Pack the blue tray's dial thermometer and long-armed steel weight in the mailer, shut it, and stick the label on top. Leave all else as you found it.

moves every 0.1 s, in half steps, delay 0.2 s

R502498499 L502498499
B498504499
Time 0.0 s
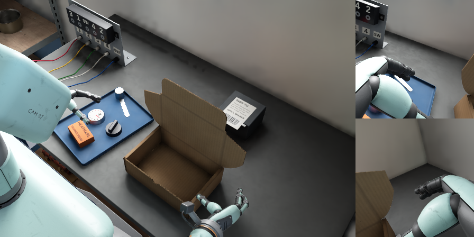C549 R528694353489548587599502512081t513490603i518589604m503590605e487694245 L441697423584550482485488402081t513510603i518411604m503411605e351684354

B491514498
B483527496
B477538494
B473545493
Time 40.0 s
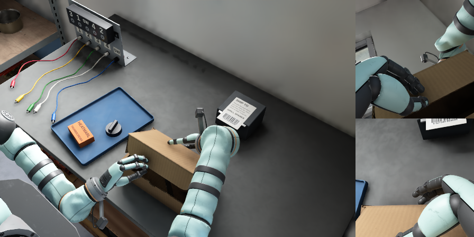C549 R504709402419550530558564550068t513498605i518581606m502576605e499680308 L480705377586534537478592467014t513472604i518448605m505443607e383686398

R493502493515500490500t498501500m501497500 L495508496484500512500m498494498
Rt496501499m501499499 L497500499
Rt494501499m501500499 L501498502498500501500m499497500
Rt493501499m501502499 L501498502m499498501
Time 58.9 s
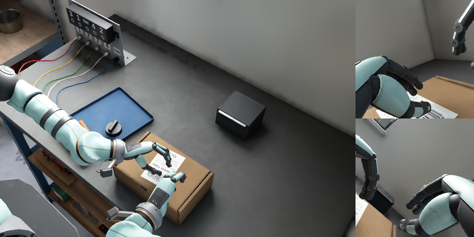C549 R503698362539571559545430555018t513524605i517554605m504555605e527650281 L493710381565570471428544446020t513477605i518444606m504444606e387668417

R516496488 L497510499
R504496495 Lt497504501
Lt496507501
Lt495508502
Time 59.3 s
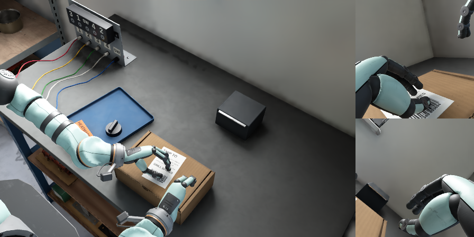C549 R507697359539570560546429554018t513524605i517554605m504555605e528647278 L492712381565570471428544446015t516472603i518444606m504444606e387668416

Lt494509502
Lt493510502
Lt493511501
R498498501 Lt492512501
Lt492513501
Lt491513502
Lt491514502
Lt490515502
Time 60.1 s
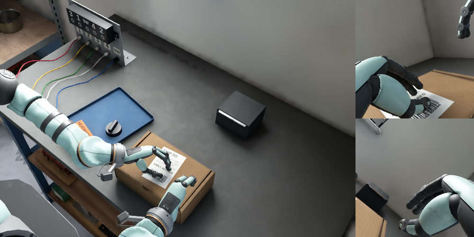C549 R507697360539570559546429554018t513524605i517554605m504555605e528647278 L493712381565570471428544446016t515473604i518444606m504444606e387668416

R498494501t500495500i500506500m500505500 L497492499t490521501i500495500m500494500
R501490502t500489500i500512500m500511500 L497470499t489529499i500489500m500489500
R503488501t500484500i500516500m500514500 L494454501500498500500t491535496i500484500m500484500
R503486501t500483500i500517500m500516500 L485450507498494501500t497529494i500484499m500485499e495474522
R503484501m500512500 L469456515494486501500t505505499e478482521
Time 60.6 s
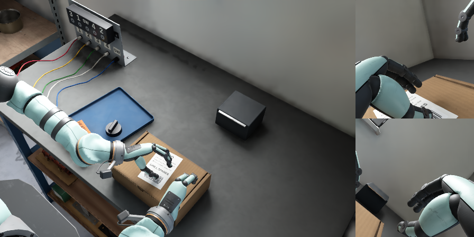C549 R508696360539570559546429554036t512515605i517564606m504564605e528646278 L492706381565570471429544445050t506497604i518435606m504435606e387666418

R503484501 L448470526489476502500t507492502i500495500e454500512
R503486501 L434478534488470503500t506487503m500498500e438512506
R503486501 L428482535488468503500e434516501
R504486502 L428484535485468502500t502496501e435516498
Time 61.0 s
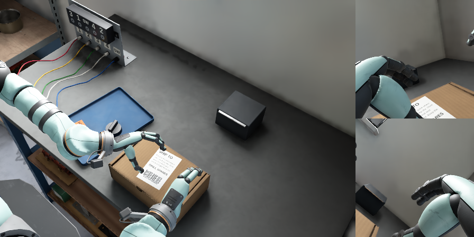C549 R509693360539570559546429554059t512504605i517575606m503575605e529643277 L482699387568570477438538432064t511501604i518424605m503425605e378664422

R504486502 L431484536485466502500e437514494
R503486501 L431484536488466503500e440512490
R503486501 L431482536488466503500e439516486
R503486501 L431482536486466504500e434528473
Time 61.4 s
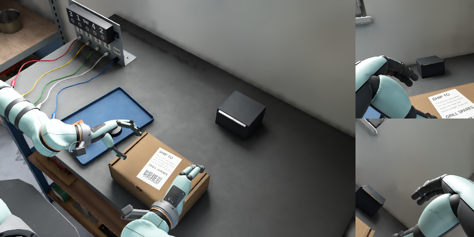C549 R510691361539570559546429554060t512503605i517576606m503576605e530641277 L467696395570570487456528415060t512497605i518424606m503425605e364667421

R503486501 L431482536486466504500e431540458
R503488501 L446486527491474501500e447532460
L474494511496488500500e475518478
L495498503500496500500e496508493
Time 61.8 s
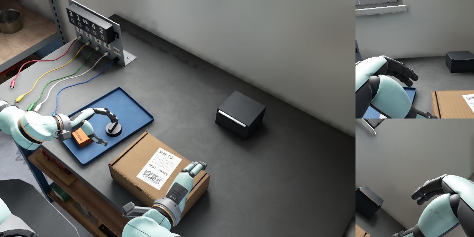C549 R511689361539570559546429554060t512503605i517576606m503576605e530639277 L453693402571571496476519405060t513497605i518424606m503425605e350673414

L500500500
hold
R499496498
hold
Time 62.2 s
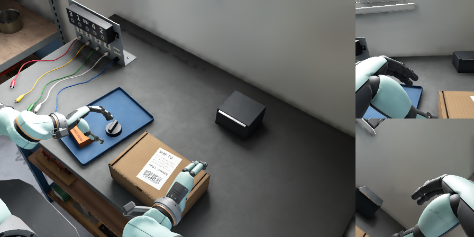C549 R512689361539570559546429554060t512503605i517576606m503576605e530639277 L453693403571571497477519404060t513497605i518424606m503425605e349674413

hold
hold
hold
hold
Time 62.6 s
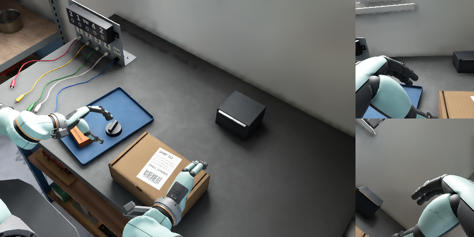C549 R512688361539570559546429554060t512503605i517576606m503576605e530639277 L453693403571571497477519404060t513497605i518424606m503425605e349674413

hold
hold
hold
hold
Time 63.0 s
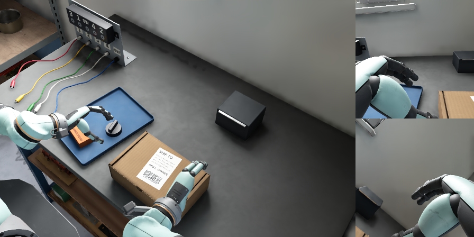C549 R512688361539570559546429554060t512503605i517576606m503576605e530639277 L453693403571571497477519404060t513497605i518424606m503425605e349674413

hold
hold
hold
hold
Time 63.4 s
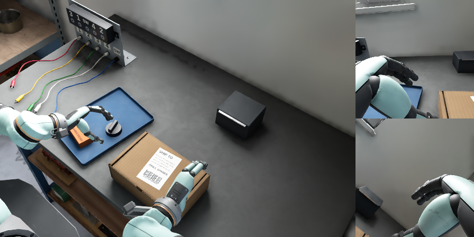C549 R512688361539570559546429554060t512503605i517576606m503576605e530639277 L453693403571571497477519404060t513497605i518424606m503425605e349674413

done
